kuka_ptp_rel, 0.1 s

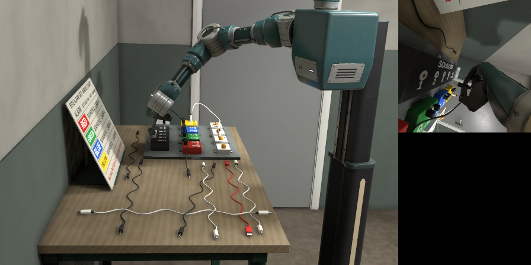R joints 74 57 -117 84 37 -101 72, 418 -522 95, -66 -57 -49, 66 -75 0, 1, tips 17 35 106, 19 56 108, 7 45 62, -10 43 56, -22 42 51. Torso joints 809. Base. Camera 774 1262 591, -26 -92 -29, -97 26 3

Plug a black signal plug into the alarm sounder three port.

PTP_REL {A1 -0.36, A2 -0.53, A3 0.09, A4 -1.14, A5 0.05, A6 0.58, A7 -0.20}
GRIP(0.0)
